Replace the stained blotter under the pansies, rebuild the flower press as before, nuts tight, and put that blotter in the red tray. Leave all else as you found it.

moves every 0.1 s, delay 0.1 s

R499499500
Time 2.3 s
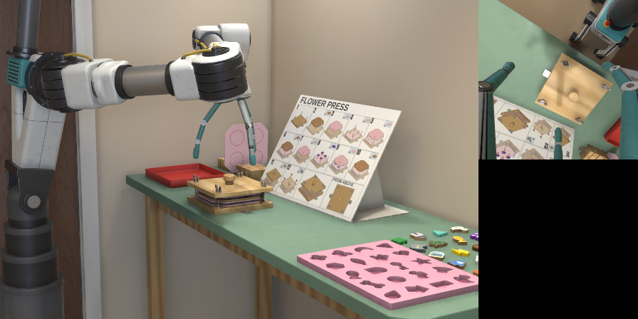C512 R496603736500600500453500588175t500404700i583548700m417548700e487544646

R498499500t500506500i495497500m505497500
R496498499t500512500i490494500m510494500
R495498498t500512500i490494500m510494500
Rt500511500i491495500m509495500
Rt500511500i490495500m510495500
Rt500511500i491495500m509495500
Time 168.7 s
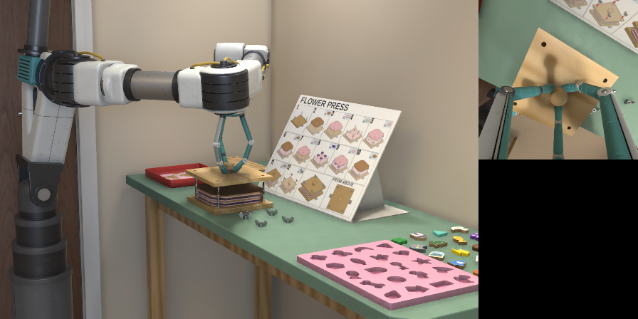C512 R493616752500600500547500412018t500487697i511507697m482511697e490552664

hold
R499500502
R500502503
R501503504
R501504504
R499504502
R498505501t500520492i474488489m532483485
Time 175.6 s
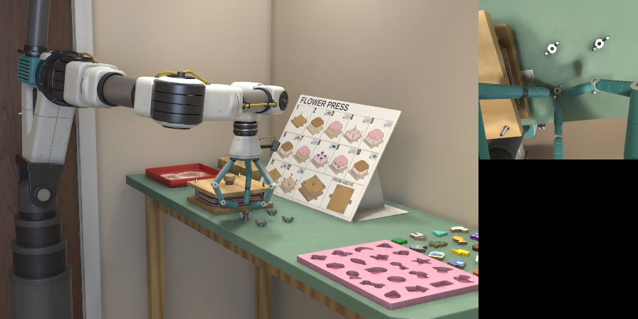C512 R503638715500600500486500401034t500477668i521512668m480512668e467556635

Rt500501500i498499500m502499500
Ri500499500
hold
R499500500
R499507500500499500500
R500515500
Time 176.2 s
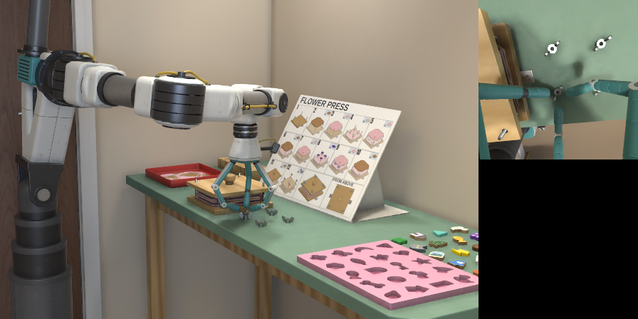C512 R503639715500600500487500401030t500479668i519510667m482511668e467556635

R500518501
R500515501500499500500
R499508501
hold
hold
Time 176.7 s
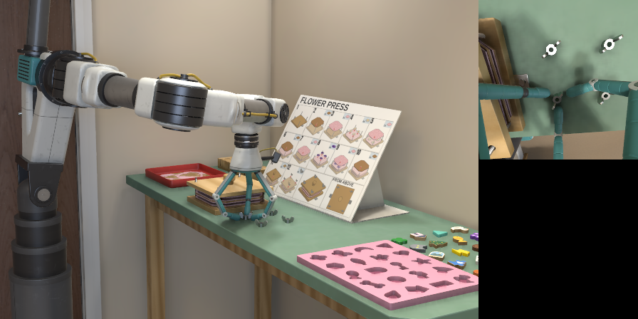C512 R503645715500600500488500401030t500479668i519510667m482511668e467557635

Rt500503500i498499500m503498500
Rt500505500i496498500m505497500
Rt500505500i496498500
Rt500505500i496498500m505497499
Rt500505500i496498500m505497499
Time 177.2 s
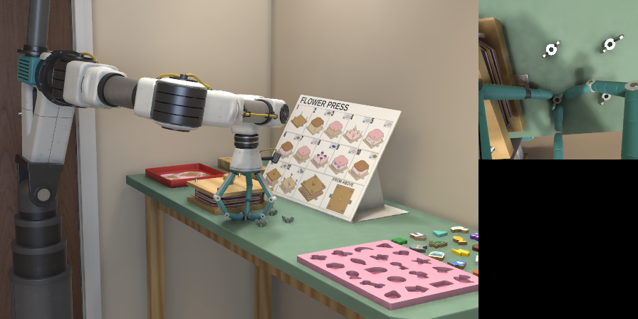C512 R503645715500600500488500401020t500484667i515508667m486508668e467557635

Rt500505500i496498500m504497500
Rt500504500i496498500m504498500
Rt500499500i496498500m499500500
Ri496497500
Ri499499500
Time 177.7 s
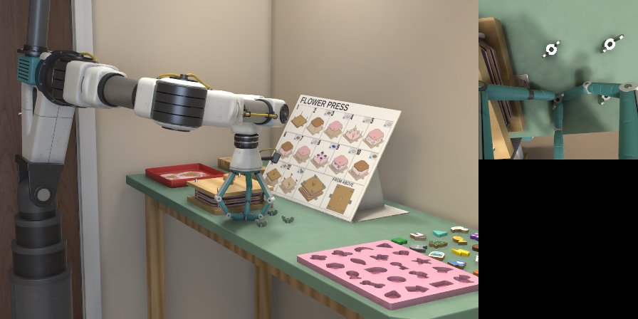C512 R503645715500600500488500401011t500487667i510506668m490506668e468557635

Rt500503499i499499498m504498498
Rt500504499i498499498m506497498
hold
hold
Rm503497498
